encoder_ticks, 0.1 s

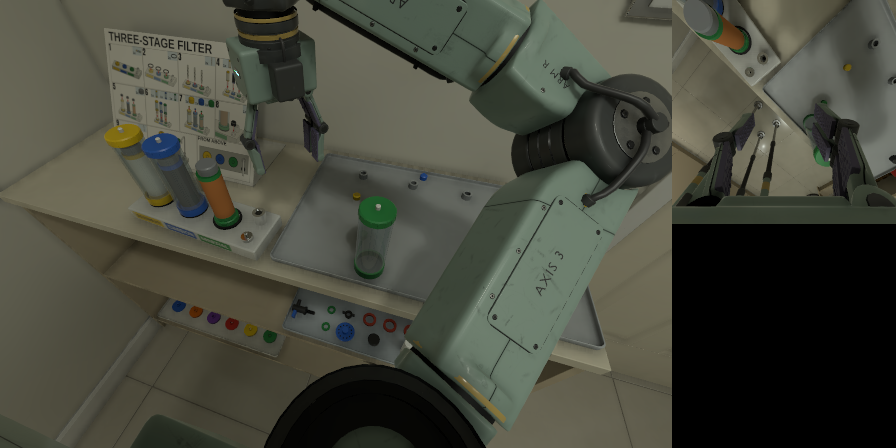R joints 28 112 -56 108 -57 112 45, 542 200 1079, 1 1 -100, 74 -67 0, 74. Torso joints 601. Base. Head 18 49. Camera 230 24 1328, 62 20 -75, 31 -95 0
2370,3320,1407,3275,1400,3318,2558,74,601,0,0,2048,2252,2605

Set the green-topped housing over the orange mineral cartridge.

2493,3297,1443,3336,1426,3331,2230,74,601,0,0,2048,2252,2604
